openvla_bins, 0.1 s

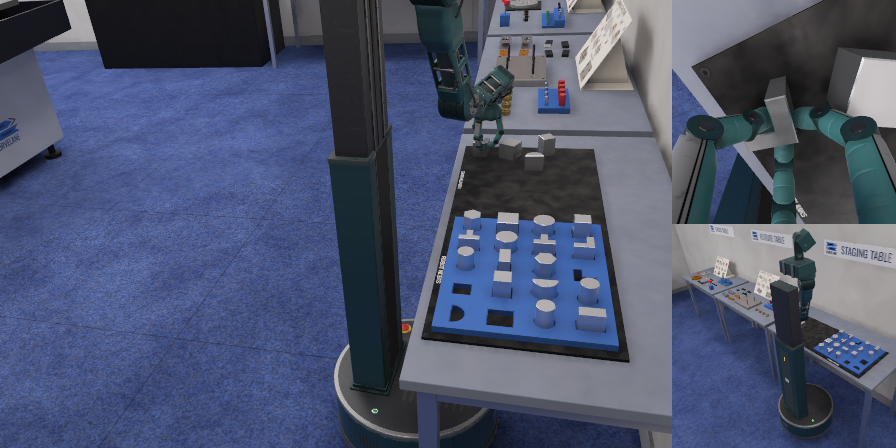R 474 -255 1965, 9 85 51, 36 45 -82, 18, tips 0 -18 152, 15 9 152, -15 9 152. Base. Camera 1708, -10 -85 -51

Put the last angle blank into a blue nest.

128 126 127 128 128 128 3 128 128 128 128 128 128 128 128 128 128 128 128
